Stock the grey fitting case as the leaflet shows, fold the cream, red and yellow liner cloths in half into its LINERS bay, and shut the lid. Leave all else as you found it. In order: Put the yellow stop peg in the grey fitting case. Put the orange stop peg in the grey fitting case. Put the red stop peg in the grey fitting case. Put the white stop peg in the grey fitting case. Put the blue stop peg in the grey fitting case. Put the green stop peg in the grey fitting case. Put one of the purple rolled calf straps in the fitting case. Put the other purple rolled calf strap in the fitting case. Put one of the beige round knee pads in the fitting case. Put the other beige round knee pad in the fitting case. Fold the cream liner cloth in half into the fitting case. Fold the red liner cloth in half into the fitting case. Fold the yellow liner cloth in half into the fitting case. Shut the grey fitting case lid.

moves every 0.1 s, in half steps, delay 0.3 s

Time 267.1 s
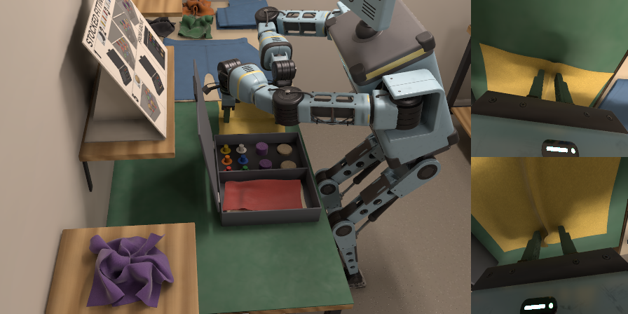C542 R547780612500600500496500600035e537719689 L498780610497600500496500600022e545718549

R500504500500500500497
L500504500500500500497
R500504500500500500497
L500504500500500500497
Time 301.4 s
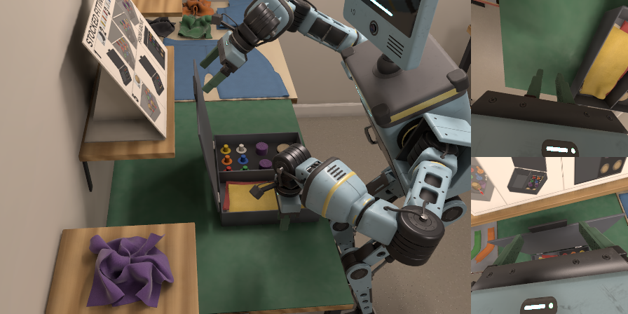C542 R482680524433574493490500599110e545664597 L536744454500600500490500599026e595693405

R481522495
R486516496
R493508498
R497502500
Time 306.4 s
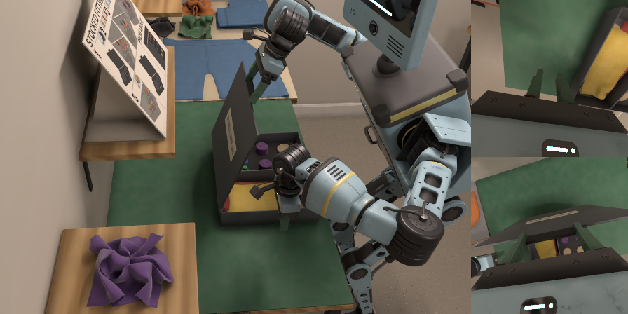C542 R514691527457590496490500599090e544665603 L536744454500600500490500599026e595693405

hold
R514504501501500494500
R527510501499500490500
R533514502501500489500e501500504
R534514503501500489500
R537516503500500487500
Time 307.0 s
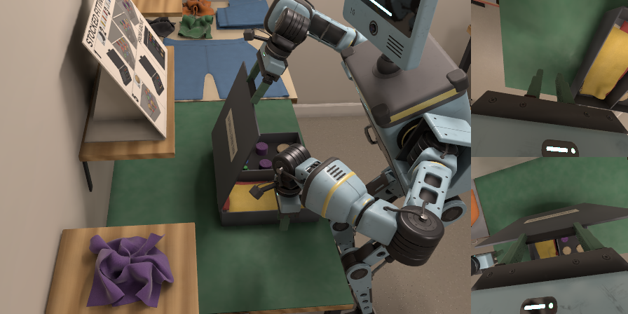C542 R516692527459591496490500599090e544665603 L536744454500600500490500599026e595693405

R539518504501500486500e502496506
R544522503500500484500e506488510
R547526503502500483500e503494510
R549528503500500482500
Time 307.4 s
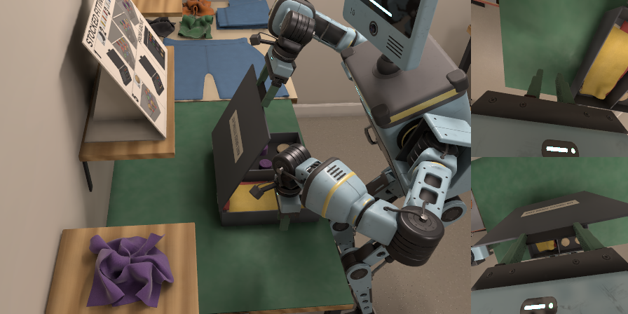C542 R524695528466594497490500599090e544665604 L536744454500600500490500599026e595694405

R549532503500500482500
R549534503500500482500
R549538503500500482500
R548540504500500484500
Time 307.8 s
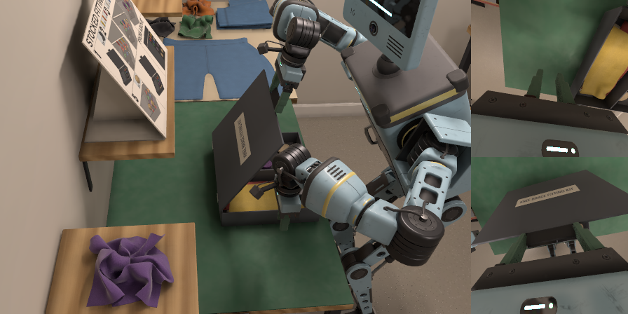C542 R534701529477597498490500599090e544664605 L536744454500600500490500599026e595694405

R547540503500500484500
R541540502501500486500
R537538503500500487500
R533538502501500489500
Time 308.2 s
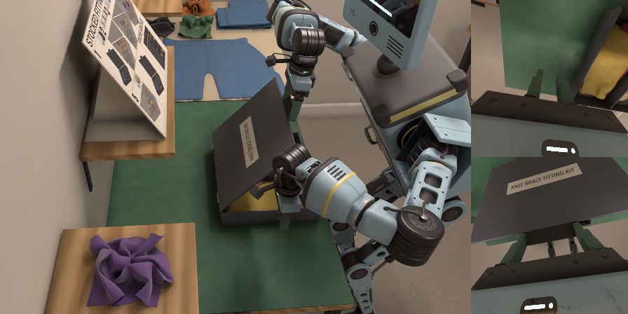C542 R545709530489599499490500599090e542669606 L536744454500600500490500599026e595694405

R530536501499500490500
R524532501501500492500
R521528500501500492500e496512501
R518528500501500492500
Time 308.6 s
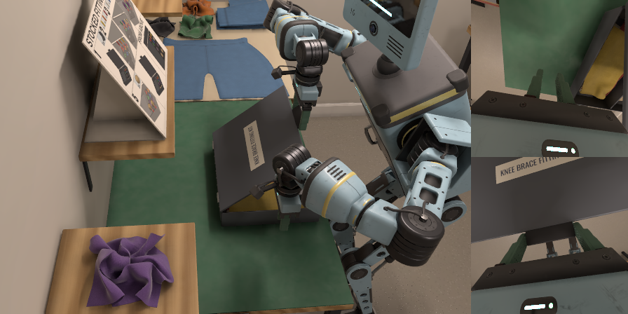C542 R553717531498600500490500600090e540673606 L536744454500600500490500599026e595694405

R516524500
R508514501500500497500
hold
hold
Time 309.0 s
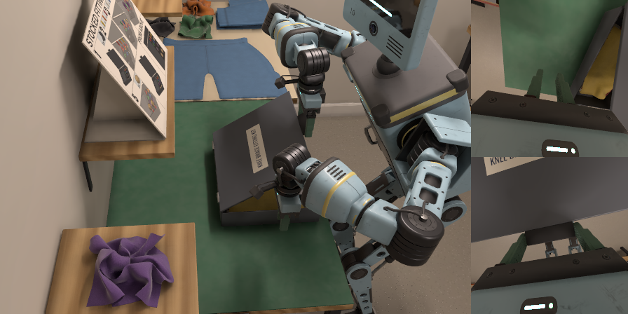C542 R558723531503600501490500600090e539677606 L536744454500600500490500599026e595694405

R499500498
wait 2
R504510499500500497500
R511520501499500496500
R514526501499500496500
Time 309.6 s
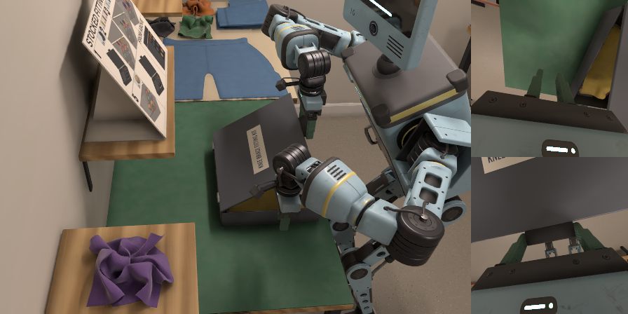C542 R558724531503600501490500600090e539678606 L536744454500600500490500599026e595694405

R516528500499500496500
R516530500
R516534500499500496500
R516538500501500494500
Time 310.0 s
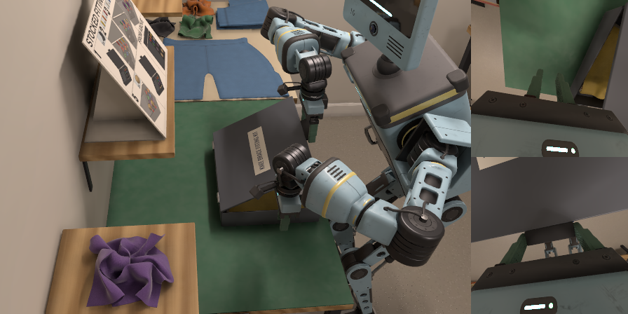C542 R561729532505600501490500599090e538680606 L536744454500600500490500599026e595694405

R518542500
R517546502e496516498
R516548500
R514548501
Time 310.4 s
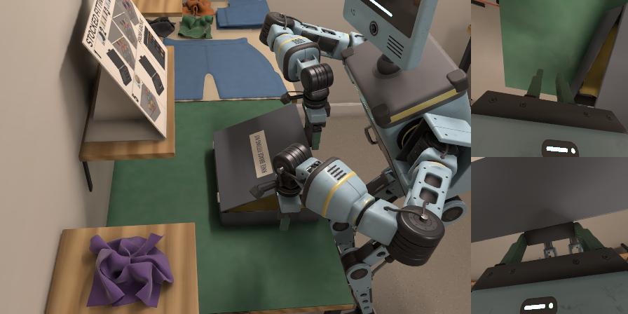C542 R565736532508600501490500600090e537684605 L536744454500600500490500599026e595694405

R513550500
R511548501
R508546501
R507542499
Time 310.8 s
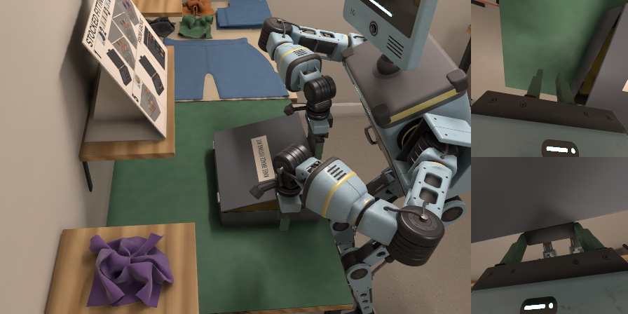C542 R568747532508600501490500600090e536688604 L536744454500600500490500599026e595694405

R506538501
R504534499
R503532500
R502528499
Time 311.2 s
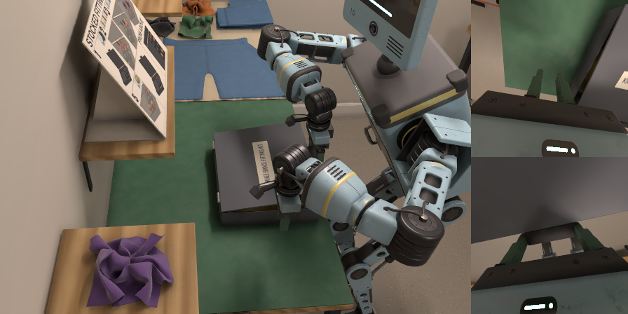C542 R570757532508600501490500600090e535694603 L536744454500600500490500599026e595694405

R502526499
R500516500
R500506500
hold
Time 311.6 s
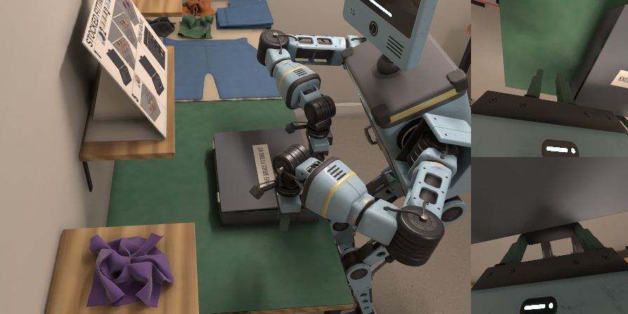C542 R571763533508600501490500600090e535699602 L536744454500600500490500599026e595694405

hold
R500504500
R500508500
R500510500
R500512500
R500514500
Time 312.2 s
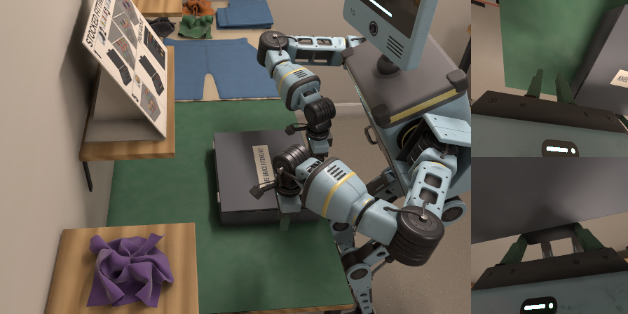C542 R571765533508600501490500600090e535700602 L536744454500600500490500599026e595694405

R500514500
R500510500e500500500
R500510500
hold
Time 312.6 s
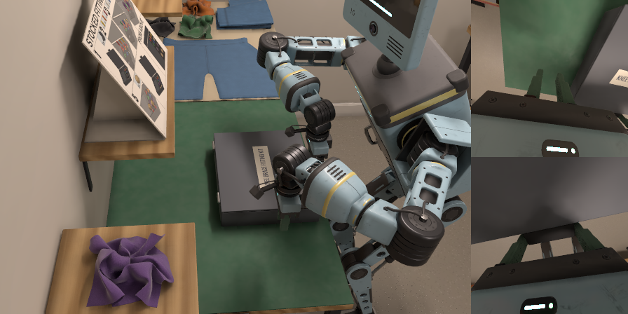C542 R571766533508600501490500600090e535701602 L536744454500600500490500599026e595694405

hold
hold
R500508500499500498520 L499500498500500500540
R500504500 L499500498500500500540
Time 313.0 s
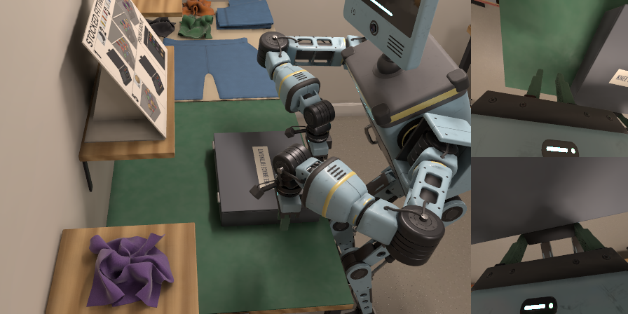C542 R571767533508600501490500600090e535700602 L536744454500600500490500599026e595693405

L500500500500500500540
L500500500500500500538
hold
L500500500
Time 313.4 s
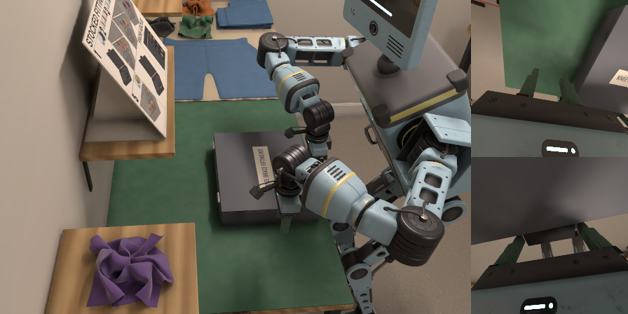C542 R571767532509600501490500600110e535701602 L536745454500600500490500599049e595694405

hold
hold
R500478500501500502500
R503458500
R504450499500500503500
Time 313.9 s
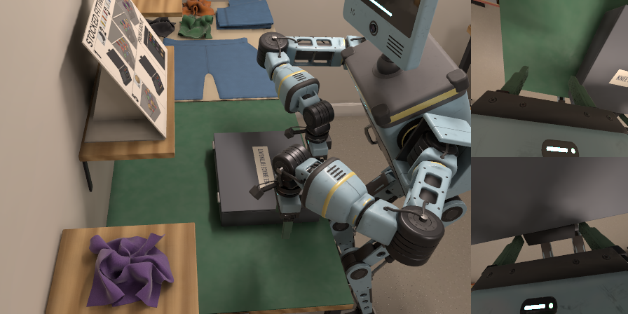C542 R571767532509600501490500600110e535701602 L536744454500600500490500599080e595694405

R500448503500500503500
R495444512500500503500
R489442525498500504500
R483440543499500506500
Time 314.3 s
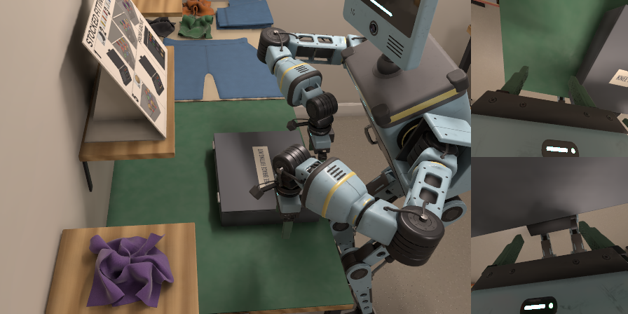C542 R571759533507600501490500600110e535696602 L536744454500600500490500599080e595693405

R478442558501500504500e513460565
R477454566501500504500e516468575 Le502494499
R474464571e518484584
R472472573500500503500e522492589
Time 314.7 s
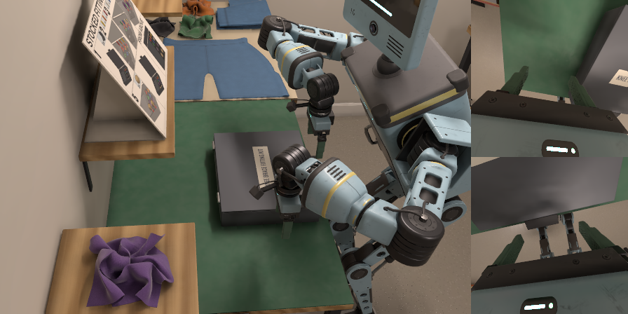C542 R568746540504600500490500599110e536689609 L536744454500600500490500599080e595694405

R469480575
R468482577
R466486578
R468488577501500502500
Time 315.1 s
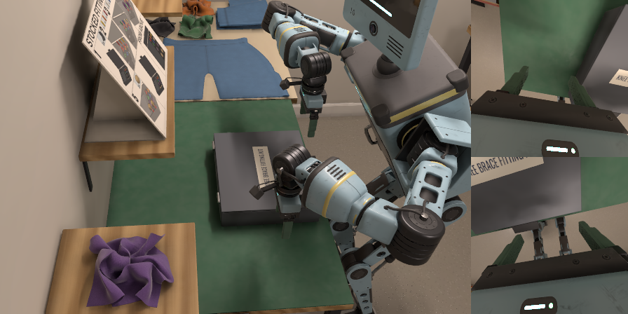C542 R563738555501600500490500599110e540684627 L536744454500600500490500599080e595693405

R469488575e546506577
R469492573
R470494567
R470496561
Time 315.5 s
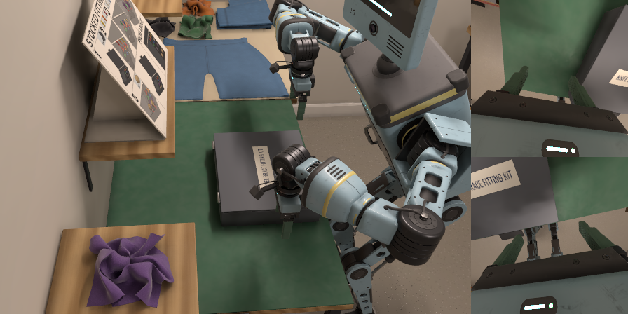C542 R555735572501600500490500599110e548687647 L536744454500600500490500599080e595693405

R472498557
R475498555
R479498549501500502500
R487500529
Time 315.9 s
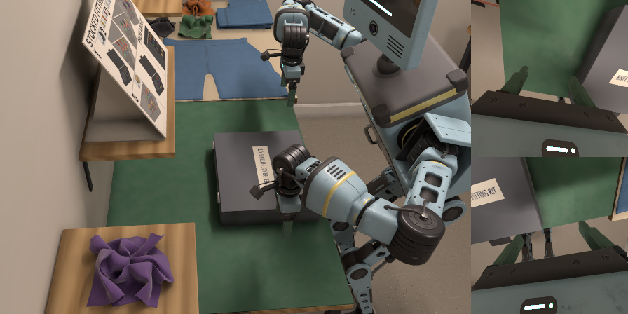C542 R548734586501600500490500599110e558690661 L536744454500600500490500599080e595693405

hold
hold
hold
R500500500
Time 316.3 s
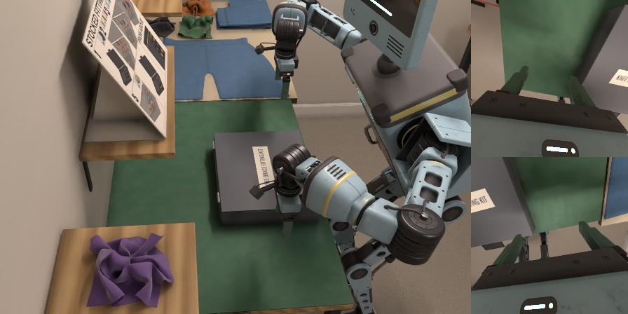C542 R545733595500600500490500599110e564693668 L536744454500600500490500599080e595693405

hold
hold
hold
hold
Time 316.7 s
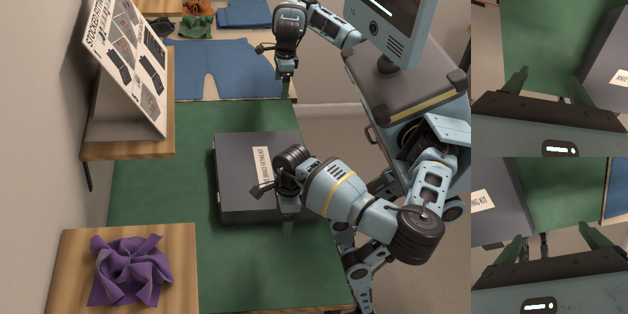C542 R545733595500600500490500599110e564693668 L536744454500600500490500599080e595693405

hold
hold
hold
hold
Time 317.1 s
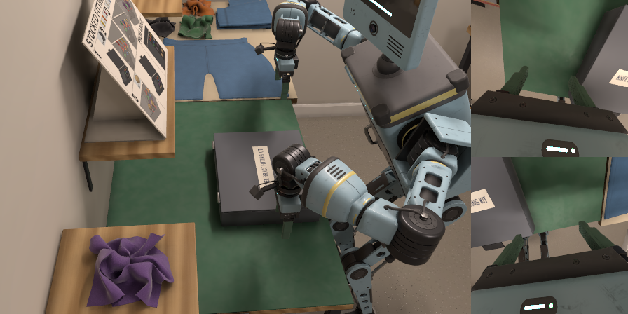C542 R545733595500600500490500599110e564693668 L536744454500600500490500599080e595693405

done
